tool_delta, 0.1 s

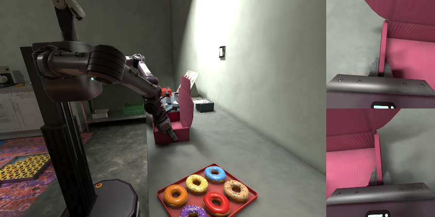R 37 400 721, 48 88 4, 8 0 -100, 9. L 10 399 980, 49 87 5, 9 0 -100, 9. Base. Camera 431, -2 31 95, 100 6 0

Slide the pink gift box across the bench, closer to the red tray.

R499500502500502500499 L494499511500502499499
